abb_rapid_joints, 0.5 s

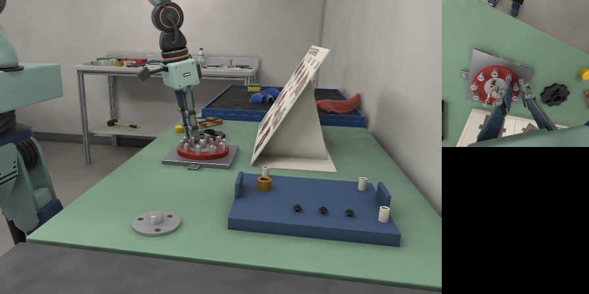R joints -27 33 2 126 2 8 -9, 411 215 902, 17 12 -98, -58 81 0, 20. Torso joints 437. Base. Camera 623 -681 1137, -14 95 -29, 99 15 2
MoveAbsJ [-27.3,33.5,1.6,126.4,2.5,8.2,-9.5], vmax, fine, tool0;
g_MoveTo 19.5;
Set_torso [436.9];
Set_base [0.0,0.0,0.0];

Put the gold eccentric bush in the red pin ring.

MoveAbsJ [-22.2,28.2,2.8,124.9,1.8,16.1,-12.3], vmax, fine, tool0;
g_MoveTo 35.5;
